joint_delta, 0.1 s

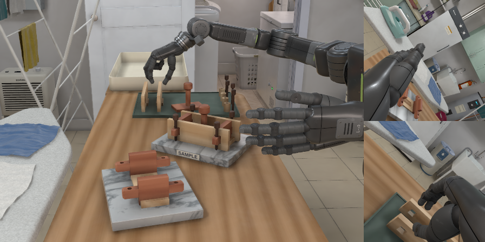R joints 82 87 -63 84 89 -53 -3, 522 -583 116, 21 -3 -98, 98 -2 21, 30, tips 15 24 124, 24 69 126, 6 69 125, -10 40 66, -21 39 59. L joints 34 38 13 134 65 -65 103, 466 202 284, 35 -93 6, -93 -34 14, 28, tips 55 -104 74, 26 -141 101, 5 -153 102, -17 -145 97, -40 -123 85. Torso joints 203. Base. Camera 806 837 506, -23 -91 -35, -97 25 0

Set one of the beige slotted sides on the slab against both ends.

R486514499460475508542501t500499500m500500500r500500500l500500500 Li500497496m500500500r500500500l500500501
